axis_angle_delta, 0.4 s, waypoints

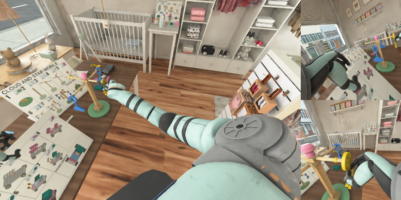R 682 -135 247, 62 49 -62, 63 -78 1, 0, tips 15 29 90, 16 46 92, 5 37 57. L 477 238 312, 36 -44 -82, -92 -5 -38, 23, tips 13 -15 91, 13 -63 91, 5 -37 62. Base. Head -34 46. Camera 81 -44 747, 54 -39 -74, -56 -83 2

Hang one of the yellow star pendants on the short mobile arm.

right position: 1.2 1.1 -0.5; thumb: 0.1 0.3 -0.1; index: 0.0 -0.3 -0.1; middle: 0.0 0.0 0.0
left position: 0.0 0.0 0.0; rotation: 0.88 0.45 -0.15 0.1; gripper: 2.3; thumb: 0.0 0.1 0.0; index: 0.1 0.0 0.0; middle: 0.0 0.0 0.0
base: 0.0 0.0 0.0
